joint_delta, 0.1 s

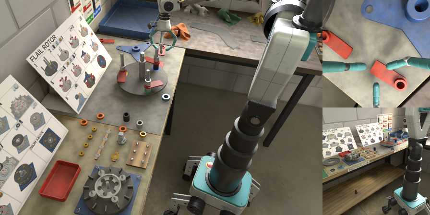R joints 72 61 -87 94 90 -74 104, 556 -364 803, -6 18 -98, 29 -94 -19, 48, tips 0 -30 167, 26 15 168, -26 15 167. Torso joints 373. Base. Camera 112 736 1624, 24 -64 -73, -91 -41 5

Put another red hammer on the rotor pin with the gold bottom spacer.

R488495499492494512496499t500500500i500500500m500500501 B500500500
